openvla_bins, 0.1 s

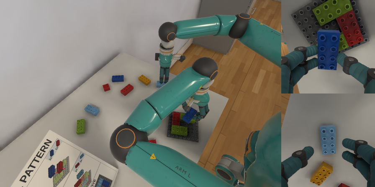R 115 -85 785, 5 63 77, -13 77 -63, 46, tips 0 -32 146, 12 31 147, -12 31 147. L 208 76 649, 9 63 78, -74 -48 47, 25, tips 0 21 144, 12 -22 146, -12 -22 146. Base. Camera 640, -5 -62 -79

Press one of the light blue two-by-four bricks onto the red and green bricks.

128 129 127 128 128 128 92 128 128 128 128 128 128 128 128 128 128 135 125 126 112 107 22 128 128 128 128 128 128 128 128 128 128 128 128
